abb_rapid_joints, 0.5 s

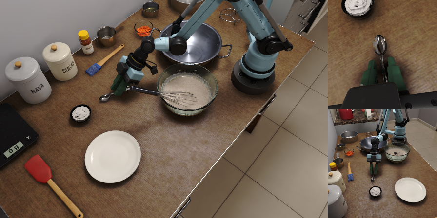R joints 3 41 148 22 55 -36, 523 42 25, 59 28 -76, 43 -90 0, 22. Camera 378 646 805, -3 -55 -84, -100 5 0
MoveAbsJ [2.7,41.0,147.9,22.4,54.8,-35.7], vmax, fine, tool0;
g_MoveTo 21.6;

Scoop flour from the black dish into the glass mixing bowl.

MoveAbsJ [4.2,44.0,154.6,29.0,50.2,-40.7], vmax, fine, tool0;
g_MoveTo 0.0;
